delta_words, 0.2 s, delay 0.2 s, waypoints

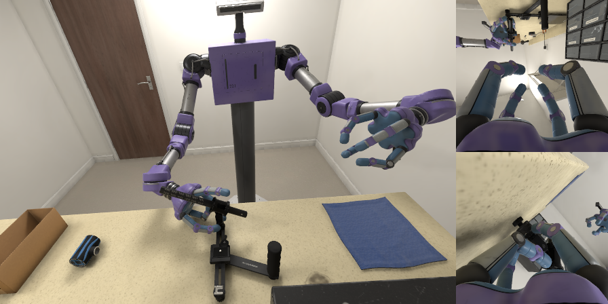R -73 555 459, 84 36 -40, 32 -93 -16, 86, tips 0 34 121, 11 0 179, 0 140 161, -29 0 178. L 312 310 461, -91 24 -33, 41 61 -67, 46, tips 0 33 179, 33 0 179, 0 -33 179, -33 0 179. Camera 600, -4 53 85, 100 8 0

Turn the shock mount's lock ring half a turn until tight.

R right 4 cw 16 open 1t500500501i488500493m500500499r505500499 L up 1 tipaway 0 open 1t500500500i500500500m500500500r500500500
